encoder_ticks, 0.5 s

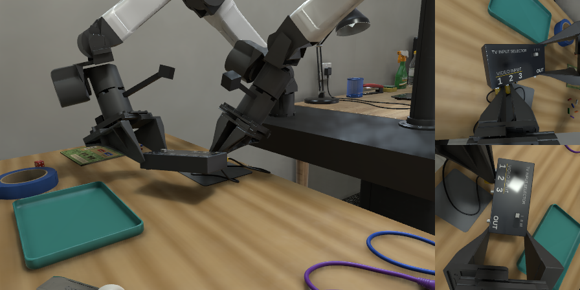R joints -6 46 80 63 64 50, 451 -236 65, -9 46 -89, 86 48 16, 69. L joints 68 47 81 24 113 -91, 364 -163 63, 52 -25 -82, 32 -83 46, 10. Camera 686 341 243, -53 -81 -26, -83 56 -4
1978,2566,2961,2764,2773,2619,69,2819,2586,2974,2316,3329,1014,10

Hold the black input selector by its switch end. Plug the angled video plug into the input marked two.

1979,2566,2961,2763,2770,2621,59,2817,2628,2866,2447,3327,1028,0
